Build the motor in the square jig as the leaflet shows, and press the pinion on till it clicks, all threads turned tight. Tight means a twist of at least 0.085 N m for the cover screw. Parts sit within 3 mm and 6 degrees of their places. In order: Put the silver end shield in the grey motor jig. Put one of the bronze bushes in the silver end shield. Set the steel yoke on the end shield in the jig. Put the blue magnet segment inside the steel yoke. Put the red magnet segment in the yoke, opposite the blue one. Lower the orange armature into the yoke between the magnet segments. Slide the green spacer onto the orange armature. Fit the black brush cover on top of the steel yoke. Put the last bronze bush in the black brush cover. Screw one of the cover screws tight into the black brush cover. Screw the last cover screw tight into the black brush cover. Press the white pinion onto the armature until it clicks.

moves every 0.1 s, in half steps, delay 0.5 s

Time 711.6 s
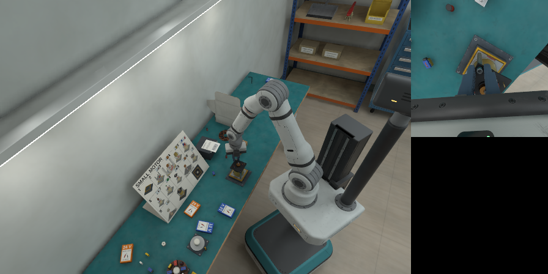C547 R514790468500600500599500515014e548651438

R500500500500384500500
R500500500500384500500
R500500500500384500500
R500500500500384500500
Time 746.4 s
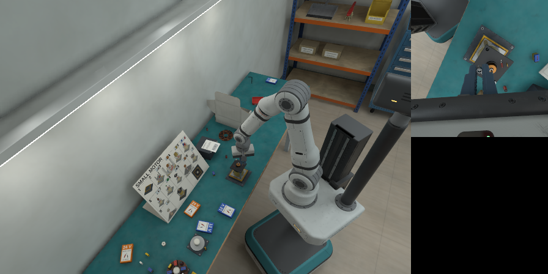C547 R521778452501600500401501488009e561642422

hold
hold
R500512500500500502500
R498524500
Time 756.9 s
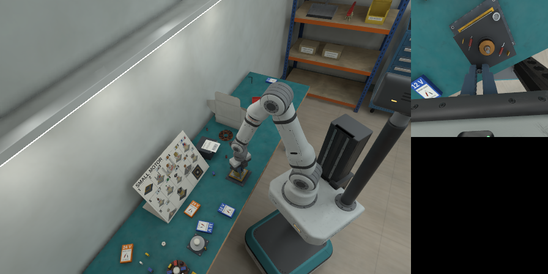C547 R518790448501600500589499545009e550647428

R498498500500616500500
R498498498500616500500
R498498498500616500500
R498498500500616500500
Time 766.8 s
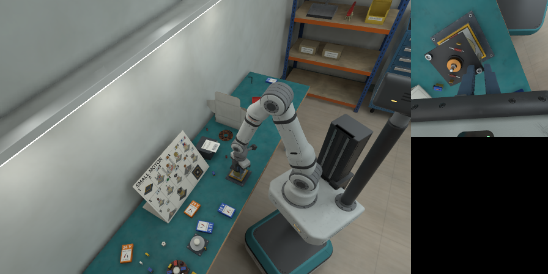C547 R518790448500600500564500423015e550647428

R500500500500384500500
R500500500500384500500
R500498500500384500500
R500498500500384500500
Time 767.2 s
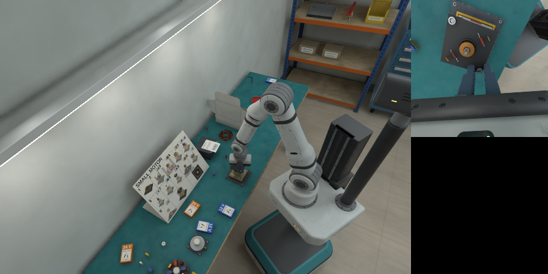C547 R518790448500600500600500495015e550647428

R500500500500384500500
R500500500498384500500
R500500500498384500500
R500500500500384500500
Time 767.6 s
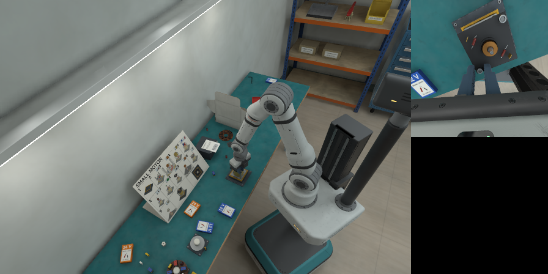C547 R518790448500600500571500570015e550647428

R500500500500384500500
R500500500500384500500
R500500500500386500500
R500500500500386500500
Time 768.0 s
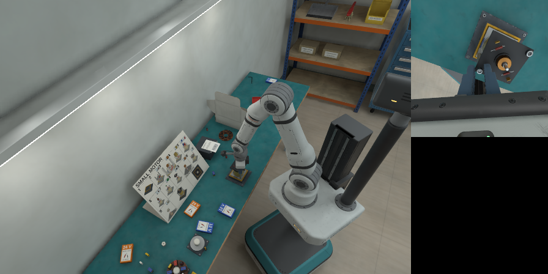C547 R518790448500600500496500600015e550646428

R500500500500384500500
R500500500500384500500
R500500500500392500500
R500498500498430500500
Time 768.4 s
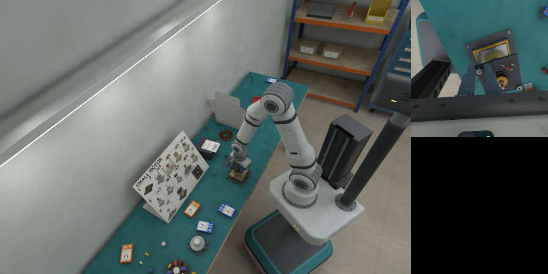C547 R518790448500600500424500565015e550647428

R500498500498472500500
hold
R500500500500500500485
hold
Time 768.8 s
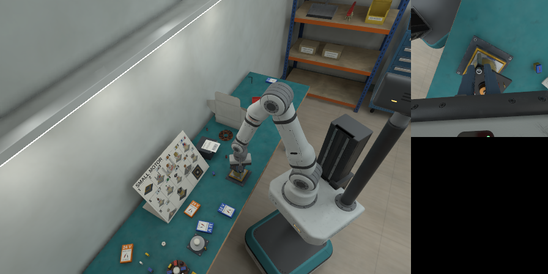C547 R518790448500600500401500488015e550647428

hold
hold
R498500500502508500500
R498500500502546500500
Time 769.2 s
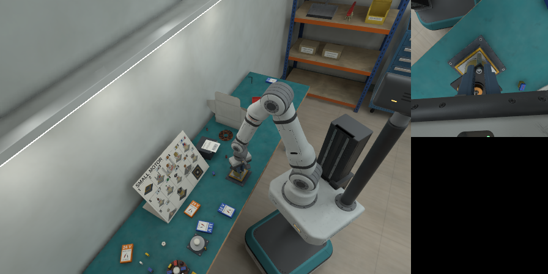C547 R518790448500600499409500458015e550647428

R498500500500588500500
R498500500500612502500
R500500500500616500500
R500500500500616500500
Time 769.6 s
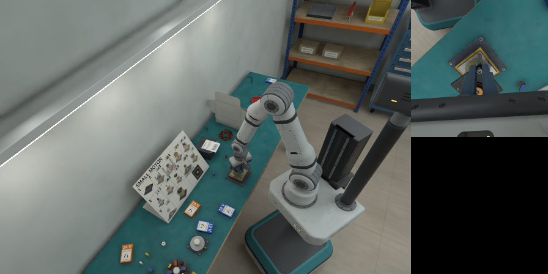C547 R518790448500600500409500458009e550647428

R500500500500616500500
R500500500502616500500
R500500500502616500500
R500500500500616500500
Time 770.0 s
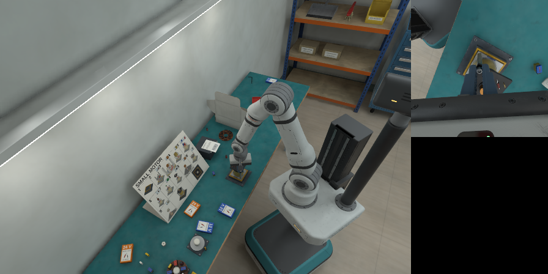C547 R518790448500600500400500508009e550646428

R500500500500616500500
R500500498500616500500
R500500498500616500500
R500500498500614500500
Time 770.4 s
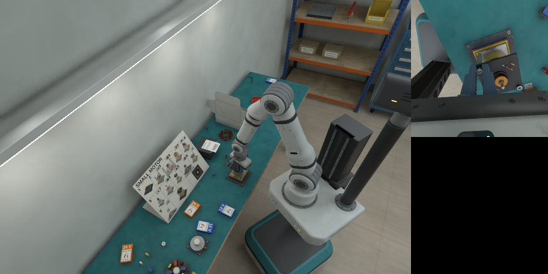C547 R518790448500600500439500579009e550646428

R500500498500614500500
R500500498500616500500
R500498498500616500500
R500498498500616500500
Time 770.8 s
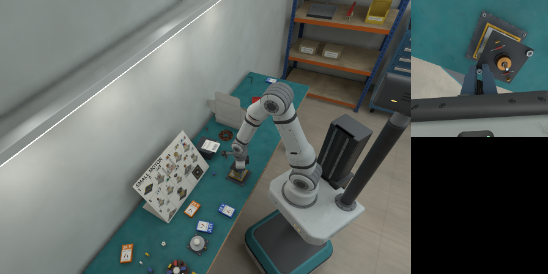C547 R518790448500600500517500599009e550647428

R500498498500616500500
R500498498500616500500
R500498498500616500500
R500498498500616500500
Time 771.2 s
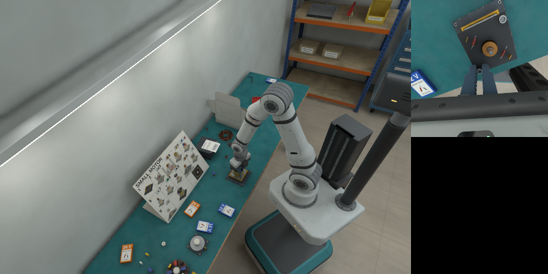C547 R518790448500600500584500554009e550647428

R500498498500616500500
R500498498500616500500
R500498498500616500500
R500498498500616500500
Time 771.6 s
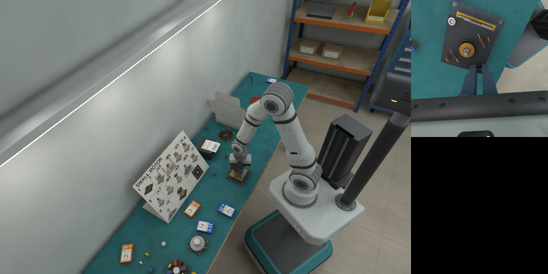C547 R518790448500600500597500475009e550647428

R498498500500608500500
R498498500500570500500
R498498498500528500500
hold
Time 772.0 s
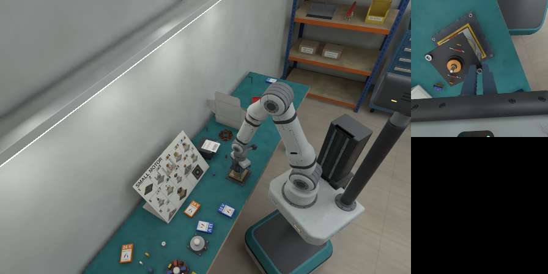C547 R518790448500600500547500412009e550647428

hold
R498498500500498500510
R498498500500498500506
hold
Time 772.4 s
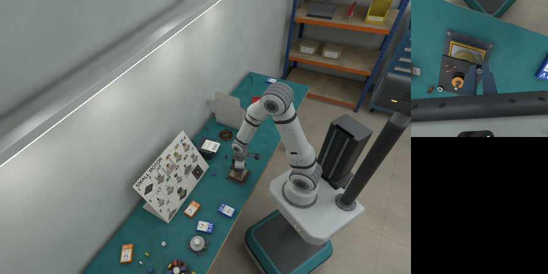C547 R518790448500600500479500402009e550647428

hold
R500500500498492500500
R500500500498454500500
R500500500500412500500
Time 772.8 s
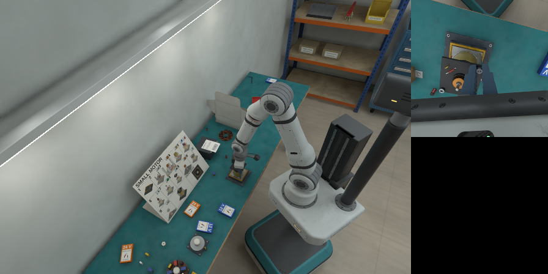C547 R518790448500600500476500403009e550647428

R500500500500390500500
R502500500500386500500
R500500500498384500500
R500498500498384500500
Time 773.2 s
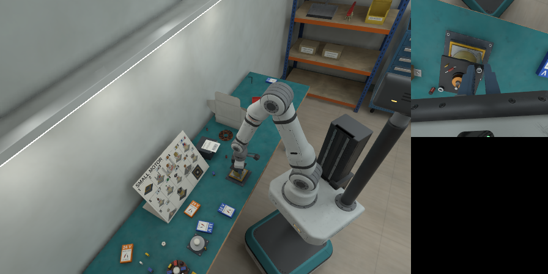C547 R518790448500600499482499402015e550647428

R500500500500384500500
R500500500500384500500
R500500498500384500500
R500500500498384500500
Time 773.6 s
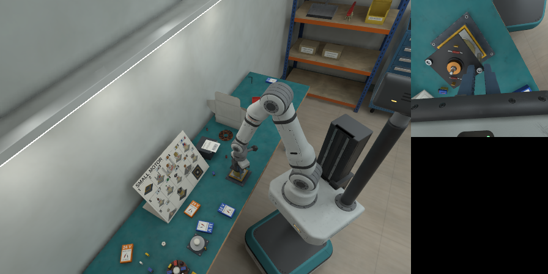C547 R518790448500600500555500417015e550647428

R500500500498384500500
R500500500500384500500
R500498500500384500500
R500498500500384500500
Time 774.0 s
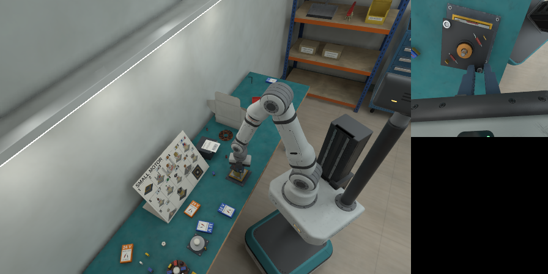C547 R518790448501600500599499485015e549647428

R500500500500386500500
R500500500500384500500
R500500500498384500500
R500500500498384500500
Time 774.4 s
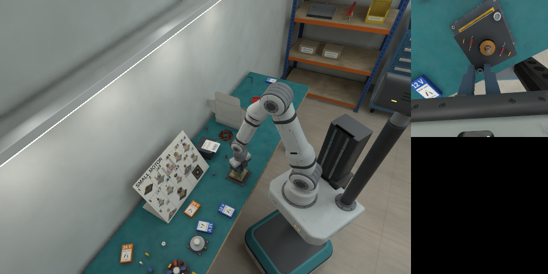C547 R518790448500600500578500563015e549647428

R500500500500384500500
R500500500500384500500
R500500500500384500500
R500500500500384500500
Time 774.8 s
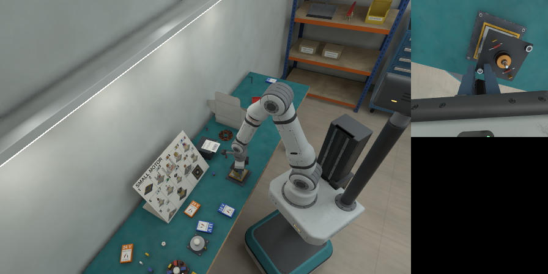C547 R518790448500600501507499600015e550646427

R500500500500384500500
R500498500500386500500
R500498500500386500500
R500500500500392500500
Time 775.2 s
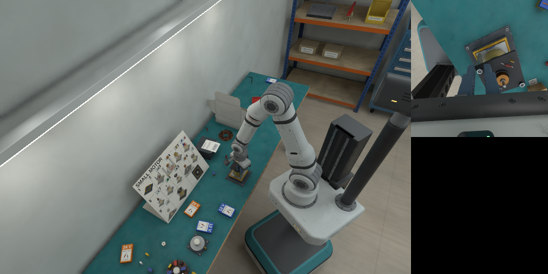C547 R518790448500600500431500572015e550647428

R500500500500430500500
R500500500498472500500
hold
R500500500500500500485
